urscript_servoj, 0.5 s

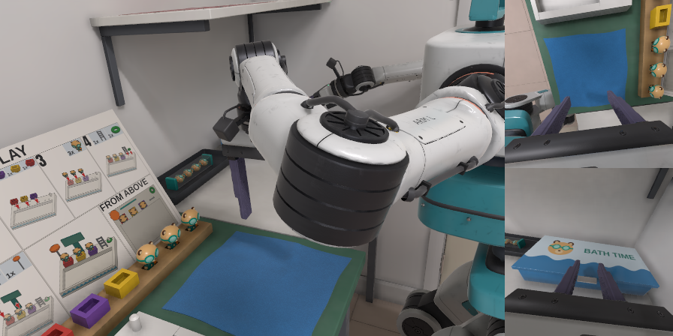R joints 62 68 -71 108 -152 36 -122, 648 -312 106, 89 14 -42, 16 -99 0, 44. L joints 137 82 -122 130 -73 93 -34, 318 321 117, 1 -8 -100, 99 16 0, 90. Torso joints 271. Base. Camera -12 794 459, 56 -73 -40, -81 -58 -8
servoj([1.0800, 1.1826, -1.2322, 1.8868, -2.6538, 0.6302, -2.1321]) # right
rq_move(168) # right
servoj([2.3939, 1.4331, -2.1323, 2.2696, -1.2797, 1.6310, -0.5851]) # left
rq_move(76) # left
set_torso([0.271])
set_base([0.000, 0.000, 0.0000])

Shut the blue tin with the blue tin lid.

servoj([1.1707, 1.2343, -1.2523, 1.9787, -2.4387, 0.7619, -2.2441]) # right
rq_move(88) # right
set_base([0.000, 0.000, -0.0002])
